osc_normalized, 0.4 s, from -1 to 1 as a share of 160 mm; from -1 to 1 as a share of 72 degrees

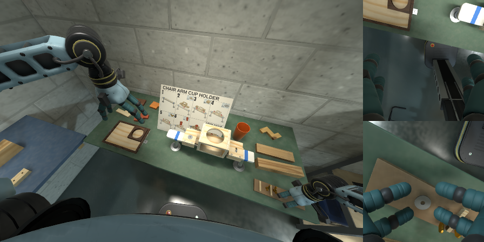R 241 -486 18, -9 -2 -100, -25 97 1, 26, tips 19 -21 109, 19 21 109, -19 21 109, -19 -20 109. L 388 238 373, 0 0 -100, 0 -100 0, 112, tips 19 66 131, 19 -66 131, -19 -66 131, -19 66 131. Base. Camera 128 7 697, 62 7 -78, 11 -99 0

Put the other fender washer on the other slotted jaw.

[-0.009, -0.005, -0.074, 0.000, 0.000, 0.000, 0.54, 0.000, 0.000, 0.000, 0.000, 0.000, 0.000, 0.000, 0.000, 0.000, 0.000, 0.000, 0.000, 0.000, 0.000, 0.000, 0.000, 0.000, 0.000, -1.00, 0.000, 0.000, 0.000, 0.000, 0.000, 0.000, 0.000, 0.000, 0.000, 0.000, 0.000, 0.000, 0.000, 0.000, 0.000]
